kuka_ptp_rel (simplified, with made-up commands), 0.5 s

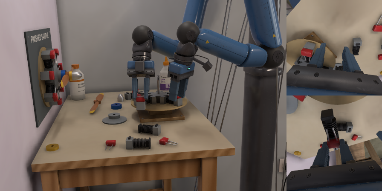R joints -45 17 92 12 -89 -28, 427 192 127, 11 39 -91, -96 26 0, 29. L joints 5 -25 138 10 -106 -47, 297 198 121, 14 -15 -98, 71 71 -1, 44. Torso joints 838. Base. Camera 526 1234 396, -10 -96 -25, -99 11 -4

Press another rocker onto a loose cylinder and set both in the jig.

R: PTP_REL {A1 -0.56, A2 -11.22, A3 18.39, A4 0.45, A5 -7.29, A6 0.53}
R: GRIP(1.4)
L: PTP_REL {A1 21.42, A2 10.84, A3 -18.36, A4 1.35, A5 5.63, A6 -14.15}
